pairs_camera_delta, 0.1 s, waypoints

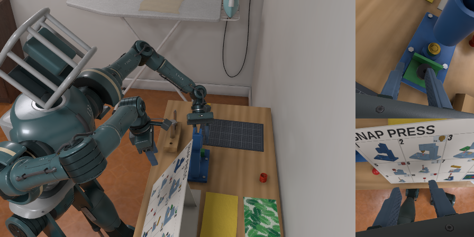R -77 121 1263, 27 73 63, 4 64 -76, 45. L 104 96 1681, 8 100 -6, -99 7 -11, 34. Base. Camera 1173, 1 -79 -61

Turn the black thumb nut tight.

R: position x=+0 y=+0 z=+0 | L: position x=+11 y=+6 z=-3 rotation rx=+1.0 ry=-0.1 rz=+0.1 grip=-1 | base forward=+0 left=+0 turn_left=+0.0
